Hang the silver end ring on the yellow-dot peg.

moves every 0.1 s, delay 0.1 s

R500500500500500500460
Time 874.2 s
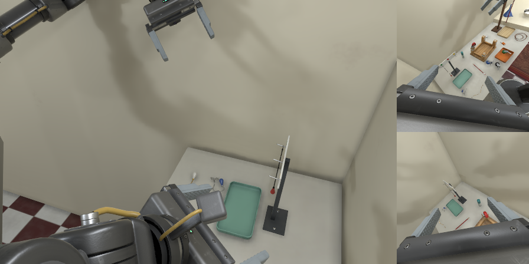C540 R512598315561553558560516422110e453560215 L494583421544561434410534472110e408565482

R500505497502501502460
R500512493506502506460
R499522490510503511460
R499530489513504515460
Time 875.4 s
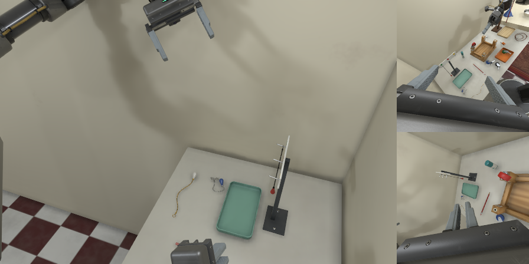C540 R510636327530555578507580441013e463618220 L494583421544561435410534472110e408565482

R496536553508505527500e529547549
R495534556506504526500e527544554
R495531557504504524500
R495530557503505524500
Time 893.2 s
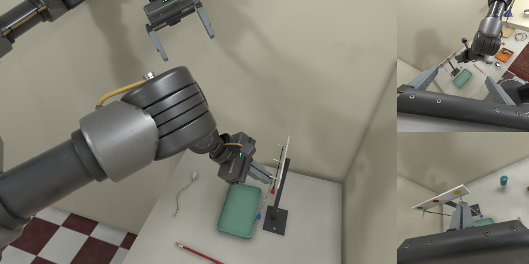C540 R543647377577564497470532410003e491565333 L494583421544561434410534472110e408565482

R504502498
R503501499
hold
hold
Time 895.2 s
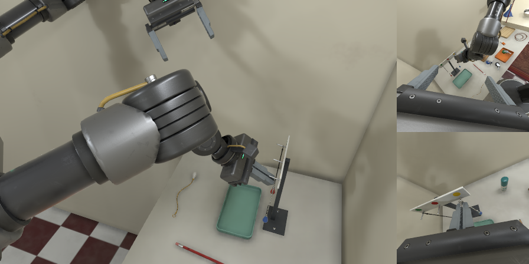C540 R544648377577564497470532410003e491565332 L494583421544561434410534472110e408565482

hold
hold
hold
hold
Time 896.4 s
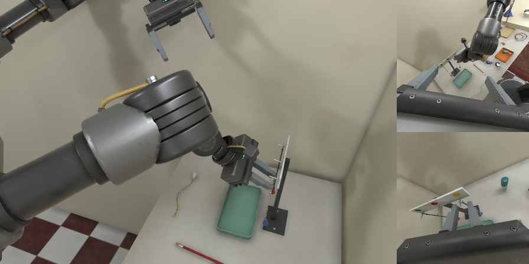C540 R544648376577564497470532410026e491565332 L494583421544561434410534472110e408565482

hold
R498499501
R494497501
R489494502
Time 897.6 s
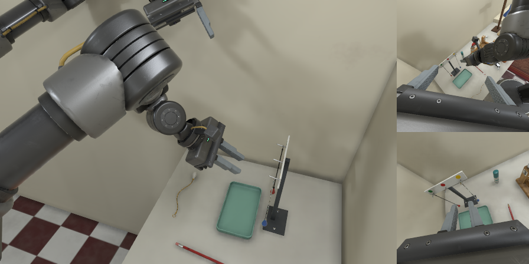C540 R522638382577564497470532410026e477549344 L494583421544561434410534472110e408565482

R493498501
hold
hold
hold
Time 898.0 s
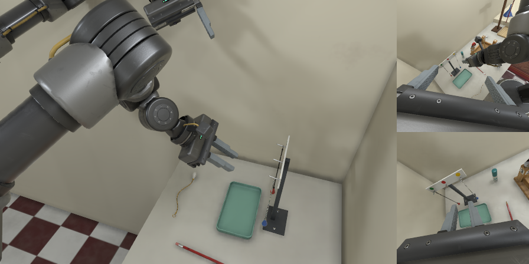C540 R521638382577564497470532410026e475548345 L494583421544561434410534472110e408565482

hold
hold
hold
hold
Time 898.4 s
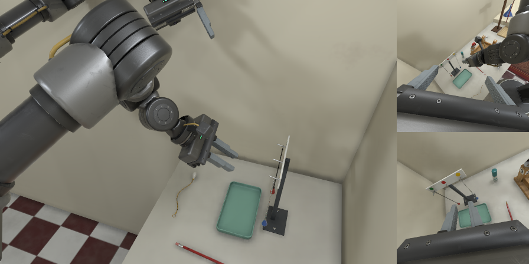C540 R520637382577564497470532410026e475548345 L494583421544561434410534472110e408565482

hold
hold
hold
hold
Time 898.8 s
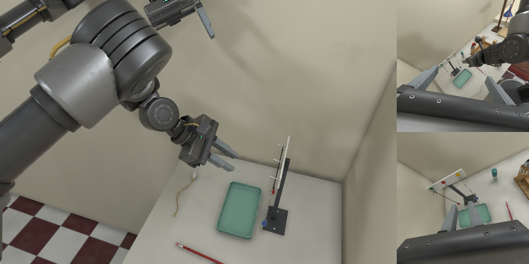C540 R521638382577564497470532410026e475548345 L494583421544561434410534472110e408565482

hold
hold
hold
hold
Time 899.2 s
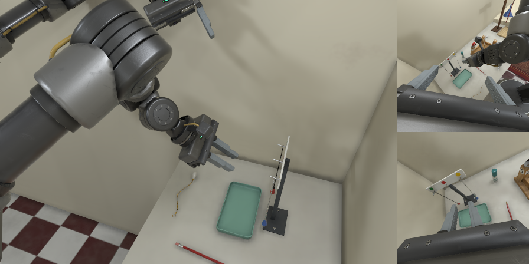C540 R521638382577564497470532410026e475548345 L494583421544561434410534472110e408565482

done
